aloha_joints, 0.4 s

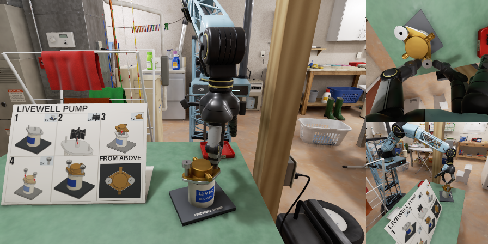R joints 9 53 26 66 -23 65 -154, 902 68 1035, 0 0 -100, -99 15 0, 25, tips 0 -25 176, 30 124 157, 0 24 178, -30 124 157. Torso joints 564. Base. Camera 1400 73 1316, -92 -18 -36, -19 98 -1
[0.156, 0.934, 0.458, 1.157, -0.403, 1.135, -2.680, 0.16, 0.000, -0.025, 0.176, 0.030, 0.124, 0.157, 0.000, 0.024, 0.178, -0.030, 0.124, 0.157, 0.564, 0.000, 0.000, 0.000]

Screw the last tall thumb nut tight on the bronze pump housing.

[0.123, 0.924, 0.394, 1.152, -0.347, 1.127, -2.409, 0.04, 0.000, -0.017, 0.173, 0.030, 0.117, 0.163, 0.000, 0.010, 0.174, -0.030, 0.117, 0.163, 0.564, 0.000, 0.000, 0.000]
